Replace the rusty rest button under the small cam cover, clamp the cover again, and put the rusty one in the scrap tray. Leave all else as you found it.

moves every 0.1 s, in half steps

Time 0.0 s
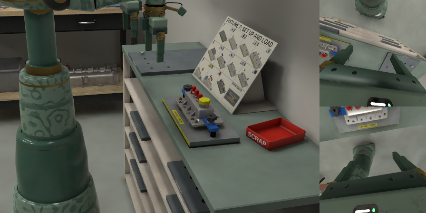C525 R498606581499600500533500406110e431553556 L473609661500600501467499594110e401552668

hold
Le501500511
Le504500528
Le504500535
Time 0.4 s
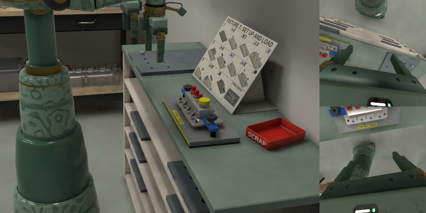C525 R498606581499600500533500406110e431553556 L473609661500600501467499594110e402552671

hold
hold
L498498499
hold
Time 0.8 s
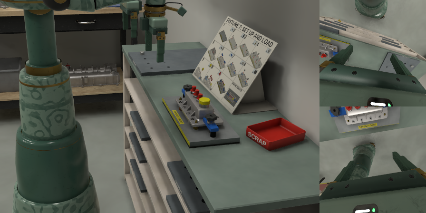C525 R498606581499600500533500406110e431554556 L473609661501600501467499594110e402552673

hold
hold
B502497498
B507491492
B513484486
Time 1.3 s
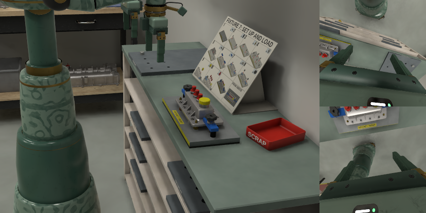C525 R498605579500600500532500405110e432554554 L475608660501600501468500595110e404552672

B519477480
B523471475
B526467472
B527465471
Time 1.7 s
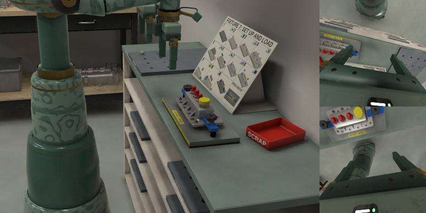C525 R510606563499600500525500403110e441554543 L492609645501600501475499597110e421552663

B527465471
B525467472
B523471475
R498498501 B519476480
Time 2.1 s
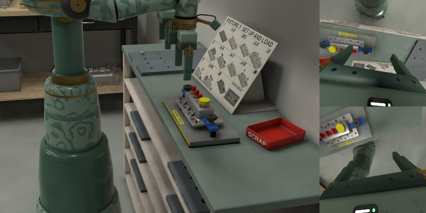C525 R520606544499600500517500401110e450554530 L510609627500600501483499599110e441552651

B513483486
B506492493
hold
hold
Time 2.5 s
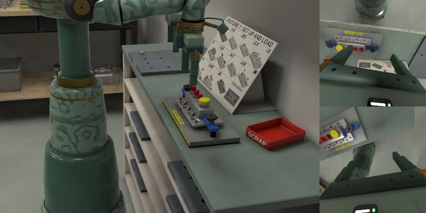C525 R523606538499600500514500401110e453554526 L515609621500600501486499599110e447552647

hold
hold
hold
hold
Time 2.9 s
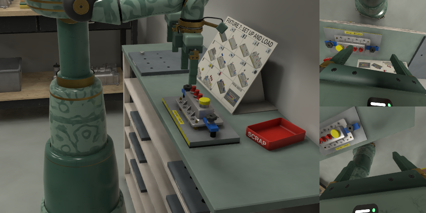C525 R523606538499600500514500401110e453554526 L515609621501600501486499599110e446552647

hold
hold
hold
L501500498500502500500
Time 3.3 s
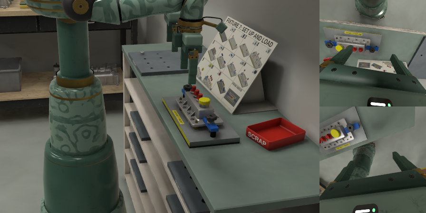C525 R523606538499600500514500401110e452554526 L514608621501600501486499599110e446552647

R505504504500498500500 L504504501500518500500
R507510511500494500500 L507510504500538500500
R515518519500490500500 L511516505500568500500
R522524525500486500500 L515522507500592500500
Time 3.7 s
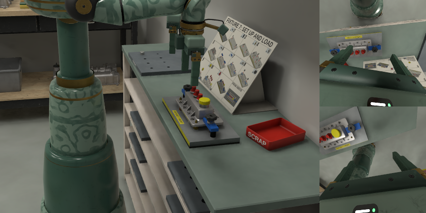C525 R524608540499600500518500402110e455553526 L516611622501600501517499599110e450551652

R525526528501484498500 L518526510499602502500
R525528528501484498500 L518526510498606501500
R523528526501486498500 L517524507498606501500
R523526528501484498500 L517524507498608499500
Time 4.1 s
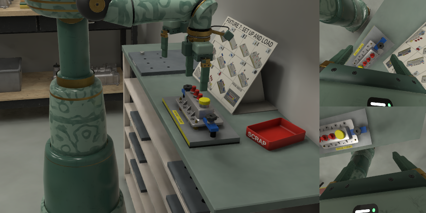C525 R530615547499600500530500405110e462552526 L520617623500600501583500556110e459547660

R523526528500484500500 L519524508498606499500
R525526528500484500500 L518526510498606499500
R525526528501484498500 L519526508498606499500
R523528528501484498460 L519524508498606499460
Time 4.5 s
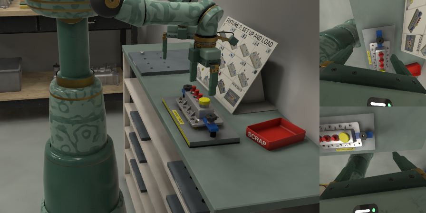C525 R535621553500600500542500409110e470550528 L524623625500600500598500478110e467543663

R523526528500486500460 L517524505498606499460
R523526528500486500460 L517524507499606498460
R523526528501484498482 L519524508499608498500
R523526528502484499500 L519524508498606499500
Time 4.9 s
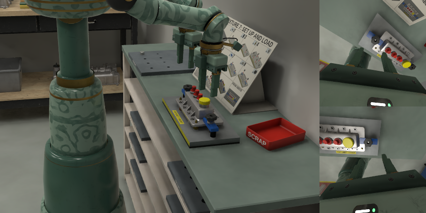C525 R540627559500600499552500415052e479547532 L528629627500600500551500414052e474539661

R523526526502486501500 L517524505498600499500
R522522523500488500500 L517520505498592499500
R514512515501492498500 L511512503501562498500
R504504507501496498500 L503504503501528498500
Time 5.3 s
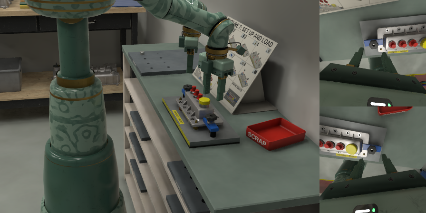C525 R545632564500600500560500420052e488541538 L532633628500600500489500401052e478537655

hold
L498500501500502500500
L500500500
hold
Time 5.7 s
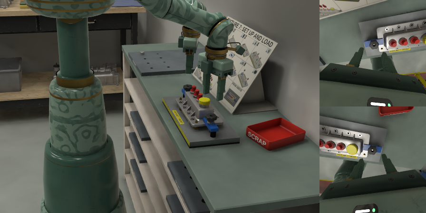C525 R545632565500600500560500420052e488541538 L531633628500600500485500401052e479537655

hold
R500500500e509496490
Re517492480
Re520490477
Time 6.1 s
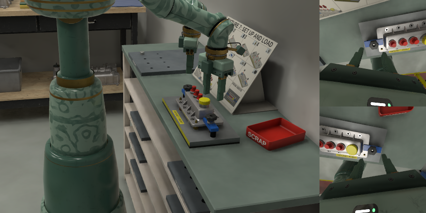C525 R545632565500600500560500420052e490540536 L531633628500600500485500401052e479536655

Re520488477
R501498498e521486479
Re522484482
Re524484484
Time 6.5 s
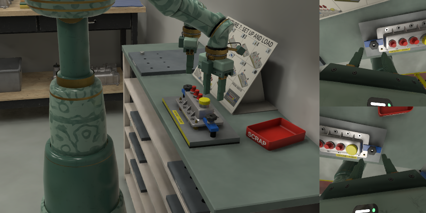C525 R545632565500600500560500420052e494538532 L532633628500600500485500401052e479536655

Re523484486
Re524482490
Re523480492
R501498498e522480496
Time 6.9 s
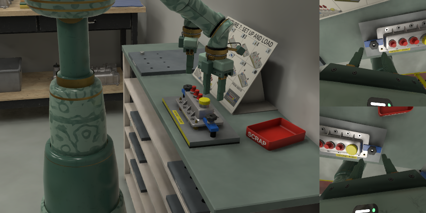C525 R545633565500600500560500420052e499534529 L532633628500600500485500401052e479536655

Re523480499
R500498500500500500500e523478501
Re522478503
R500498500
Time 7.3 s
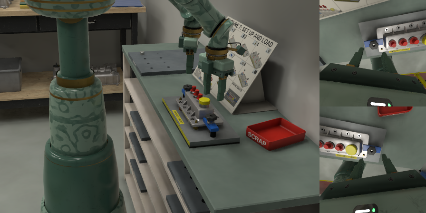C525 R545633565500600500560500420052e504529529 L532633628500600500485500401052e479536655

hold
hold
hold
hold
Re507498496
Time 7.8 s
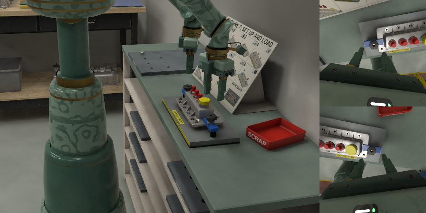C525 R545632565500600500560500420052e505528529 L532633628500600500485500401052e479536655

hold
Re506502487 Le500508515
hold
Re507506483 L498498499e499514516
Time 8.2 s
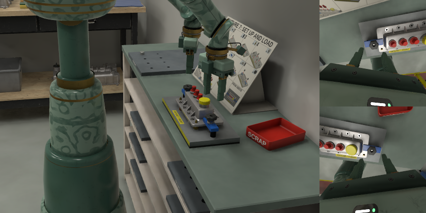C525 R545633565500600500560500420052e506529528 L531633628500600500485500401052e479538657

Re510506480 Le496518520
Re508508480 Le496520520
Re508508481 Le499518516
Re508510481 Le499520516
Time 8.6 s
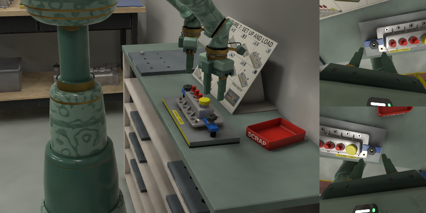C525 R545632565500600500560500420052e508530523 L531633628500600500485500401052e478542661

Re510510480 Le499522518
R498498499e510510480 Le501522519
Re509512478 Le501524519
Re510514480 Le501526519
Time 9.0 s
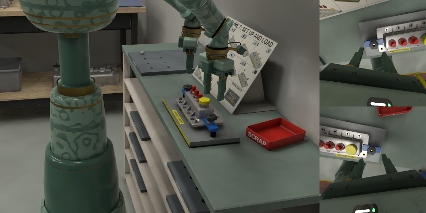C525 R545632565500600500560500420052e510533519 L532633628501600500485500401052e478547666

Re510514480 Le501528519
Re510516480 Le501528519
Re508516481 Le501528517
Re510516482 Le503528518
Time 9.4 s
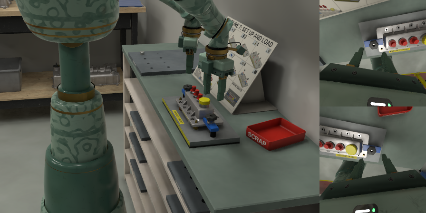C525 R545632565500600500560500420052e512536514 L531633628501600500485500401052e477553670

Re510516482 Le503530518
R498500501e510518482 Le504532516
Re509518484 Le504530516
Re509518484 L499500498499500502500e506530514
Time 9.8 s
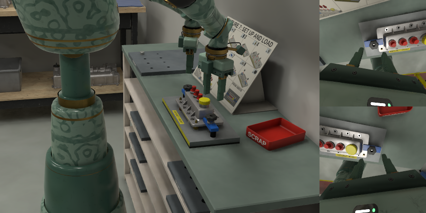C525 R545632565500600500561500420052e514540510 L532633628501600500485500401052e478560674

Re507520483 Le506530514
Re507520485 Le506530514
Re508518488 Le507528512
Re508518488 Le507528512
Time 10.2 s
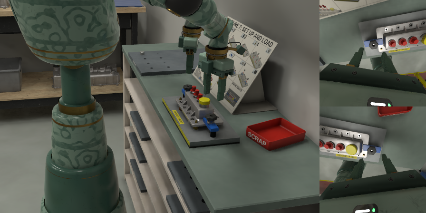C525 R545632565500600500560500420052e516544507 L532633628500600500485500401052e479567677

R498500501e508518488 Le509528513
Re508518488 Le511528514
Re508518488 Le511528512
Re507518490 Le511526512
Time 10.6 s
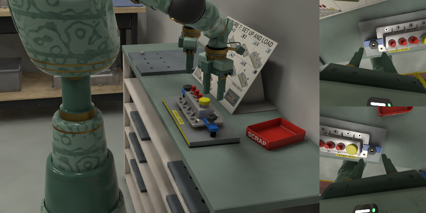C525 R545632565500600500561500420052e518548504 L532633628500600500485500401052e481573680

Re505518489 Le512526510
Re505518489 Le512524510
Re507518492 Le512524510
R498500499e507518492 Le514524510
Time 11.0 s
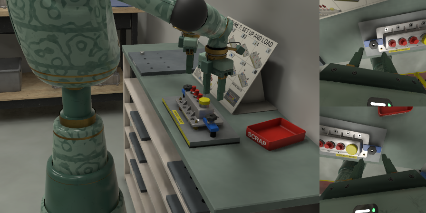C525 R545632565500600500561500420052e519552501 L531633628500600500485500401052e484579683

Re507518492 Le515522511
Re507518492 Le516522509
Re507518492 Le516522509
Re507518492 Le516520509
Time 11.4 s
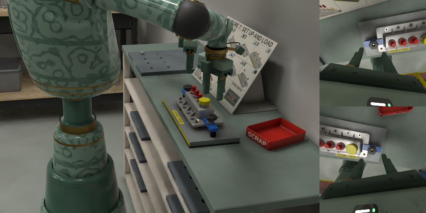C525 R545632565500600500561500420052e520556499 L532633628500600500485500401052e487584685

Re506518494 Le516518509
Re506516494 Le516516509
Re507516496 Le519514508
Re508518494 Le519514508
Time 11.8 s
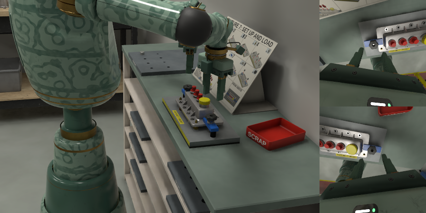C525 R545632565500600500561500421052e522560498 L531633628501600500485500401052e491587687

Re506518494 Le519516508
Re508518494 Le519514508
R498500501e507518496 Le519512508
Re507516496 Le519510508
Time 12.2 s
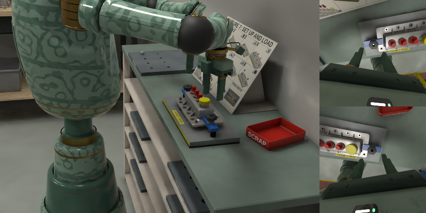C525 R545632564501600500561500420052e523564496 L531633628501600500485500401052e494591689

Re507516496 Le519510508
Re506514495 Le517510505
Re505512497 Le515508505
Re505512497 Le513506504
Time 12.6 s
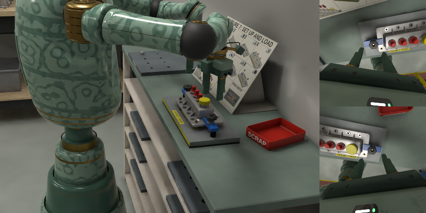C525 R545632565501600500561500421052e525567496 L532633628501600500485500401052e498593691

Re505512497 Le511506503
Re504510499 Le511506503
Re504508499 Le510504503
R498502499e502508499 Le508504502
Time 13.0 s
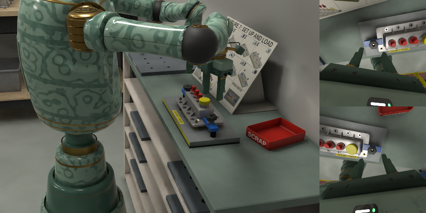C525 R545632565500600500561500421052e526569495 L531633628500600499485500401052e501594692

Re502506499 Le508504502
L499502502
Re502506499 Le506504502
hold
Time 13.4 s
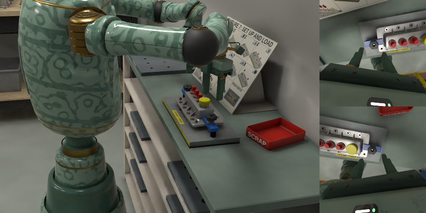C525 R545632565500600500561500421052e526570495 L532633628500600499485500401052e502594692

hold
R500500500
hold
hold
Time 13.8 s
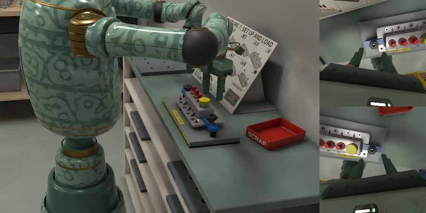C525 R545632564500600500561500421052e526571495 L531633628500600500485500401052e502594692

R501512502 L499500498500518500500
R501526504 L499500498500538500500
R501546502 L499500498500564500500
R502564501 L498500499500588500500
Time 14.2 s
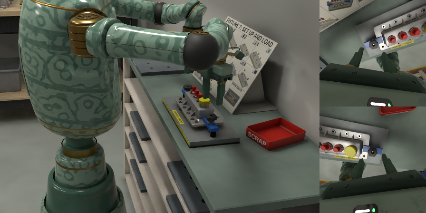C525 R545636565500600500561500421052e527574496 L531633628500600500465500406052e502597691

R500572500 L499500498500598500500
R498566499502502501500 L497500497500598500500e504512495
R498546499 L497500497498600499500e502502499
R500524500500500500500 L499504498498598499500e500504500
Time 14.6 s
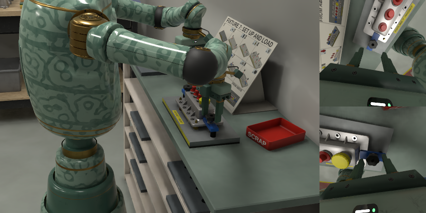C525 R545652565499600500560501420052e527583496 L531633627500600500407500463052e502600690

R500510500 L498516499500588500500
R498504499 L496534499500570500500
L499552498500540500500
L498564499500516500500
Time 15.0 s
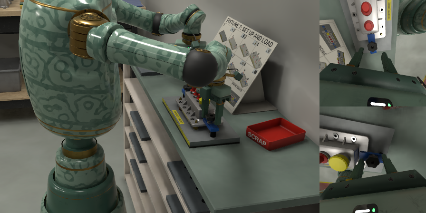C525 R545653565499600500560500420052e527584496 L531640627500600500401500514052e500608688

L498564499
L498558499e469558484
L500534500
L498512499
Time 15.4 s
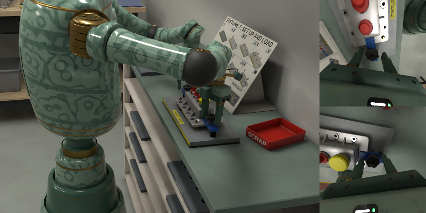C525 R545653565499600500560500420052e527584496 L531652627500600500401500516052e494619685

hold
R500500500500500500460 L500500500500500500460
R500500500500500500460 L500500500500500500460
R498500499500500500460 L498498499500500500460
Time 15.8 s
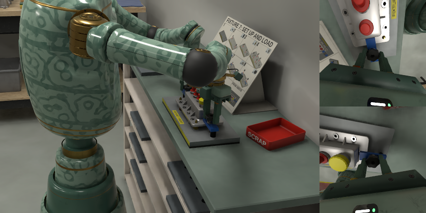C525 R545654565499600500560501420034e527584496 L531652627500600501401500516034e494619685

R500498500500500500490
R500498500500496500490 L498498499500496500500
R500498500500482500490 L498498499500482500500
R500498500500462500500 L498498499500462500500
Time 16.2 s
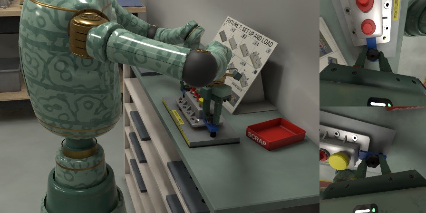C525 R545653565499600500568501427034e527584496 L531652627500600500400500506034e494619685

R500498500500432500500 L498498499500432500500
R498498499500408500500 L496498499500406500500e509478513
R498498499500396500500 L496498501502394501500
R498498499498392499500 L496498501502392501500e509474511
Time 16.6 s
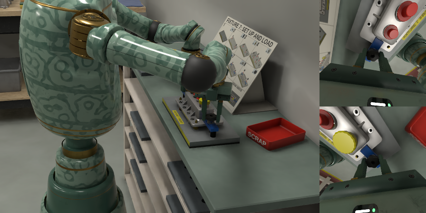C525 R545653565499600500599501488034e526587496 L531652627500600500420500440034e496614688

R500498500498392499500 L496498501502392501500
R500498500498394499500 L496498501504392501500
R500498500498394499500 L496498501504392501500e510472507
R500498500498394499500 L496498501504392501500
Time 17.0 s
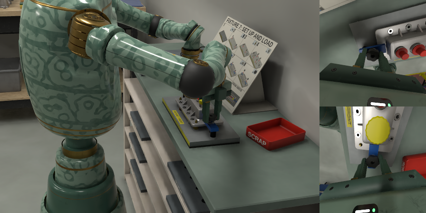C525 R545653565499600500577500564034e525591496 L531652627500600499489499401034e498609690

R500498500498392499500 L496498501504392501500
R500498500498392499500 L496498501503392503500
R500498500498394499500 L496498499503392503500e510478503
R500498500498392499500 L496498499503392503500
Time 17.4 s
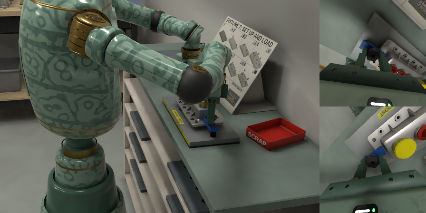C525 R545653565500600500506500600034e524595496 L531652627501600499566499424034e499604692

R500498500498392499500 L496498499503394503500
R500498500499392498500 L496498499503392503500
R500498500499394498500 L496498499503394503500e511476499
R500498500499392498500 L496498499503398505500
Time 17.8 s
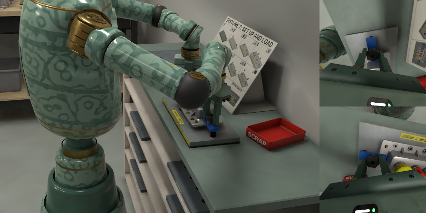C525 R545653565500600500431500572034e523598496 L531652627502600499600498495034e500599693

R499498502499394498500e494524505 L496498499503422505500
R499498502499402498500 L496498499501450504500
R499498502499430498500 L496498499501476504500
R499498502499460498500
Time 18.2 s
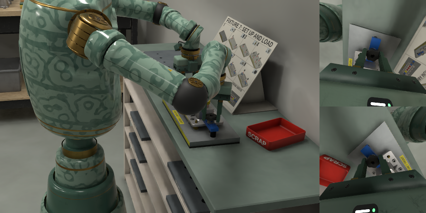C525 R545653565500600500402500518034e522603496 L531652627501600500596499528034e501596693

R499498502499484498500
R499498502499496498515 L498498499499500502515
R499498502499500498510 L498498499499500502510
hold
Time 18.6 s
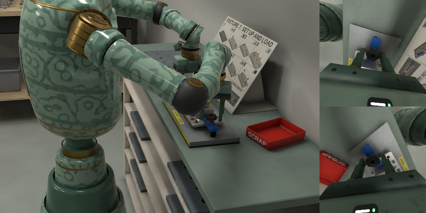C525 R546653565500600500401500514044e522603497 L531652627501600499596499528044e501596693

R498500499500500500500
R498502499 L498502499
R498510499 L498508499499498502500
R498516499 L498516499500490500500
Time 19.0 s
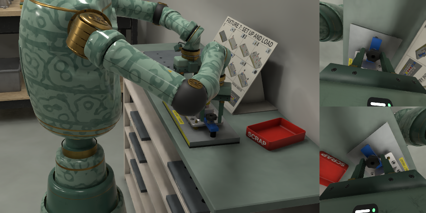C525 R545655565500600500401500514044e522603497 L531654626500600499595500530044e501596693

R500518500500502500500 L500518500502462501500
R500518500500510500500 L499516502502432501500
R498512499500538500500 L500510500501412498500e500498500
R498502499501568498500 L498502499501404498500e500494500
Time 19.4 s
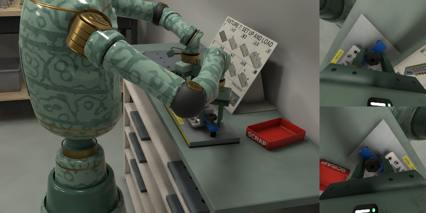C525 R545658565500600500406500534044e521605497 L531657626500600500566500575044e501597693

R500498500501588498500 L498498499500402500500
R500498500500592500500 L500500500502408501500
R500498500500572500500 L500500500502432501500
R500498500500546500500 L500498500500462500500
